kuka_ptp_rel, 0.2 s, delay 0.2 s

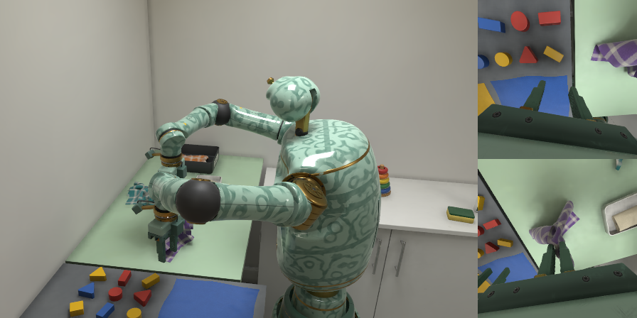R joints 115 9 -95 85 -112 107 48, 507 11 176, 0 0 -100, -11 -99 0, 10. L joints 133 46 -127 118 -101 80 24, 460 222 116, 1 -1 -100, -29 -96 0, 46. Torso joints 230. Base. Camera 128 1188 857, 13 -91 -40, -99 -15 3

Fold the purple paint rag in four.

R: PTP_REL {A1 -0.76, A2 -0.67, A3 -0.77, A4 -1.99, A5 -0.50, A6 -1.00, A7 -1.40}
R: GRIP(5.4)
